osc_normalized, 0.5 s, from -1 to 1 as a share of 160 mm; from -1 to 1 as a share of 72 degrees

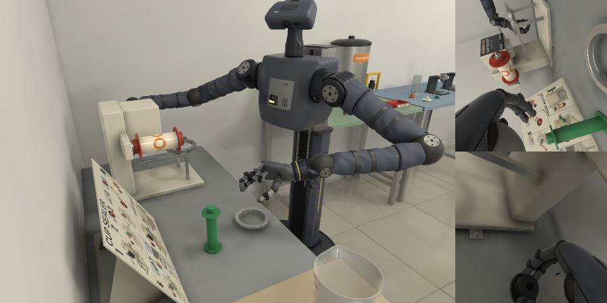R 577 -513 66, -3 -9 -100, 84 54 -7, 28, tips 15 25 124, 24 67 125, 6 69 125, -10 42 56, -22 42 51. L 499 240 156, 94 -3 -35, -2 99 -12, 58, tips 15 -10 124, 24 -83 125, 7 -83 125, -10 -40 66, -21 -39 59. Base. Camera 1046 812 634, -57 -72 -40, -77 63 -2

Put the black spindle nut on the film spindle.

[-0.529, 0.194, 0.171, -0.176, 0.068, 0.185, 0.73, 0.000, 0.010, -0.003, -0.005, -0.006, -0.002, 0.000, -0.007, -0.003, 0.000, 0.000, 0.000, 0.000, 0.000, 0.000, 0.000, 0.000, 0.000, 0.000, 0.000, 0.000, -0.23, 0.000, 0.000, 0.000, 0.000, 0.000, 0.000, 0.000, 0.000, 0.000, 0.000, 0.000, 0.000, 0.000, 0.000, 0.000, 0.000, 0.000, 0.000]
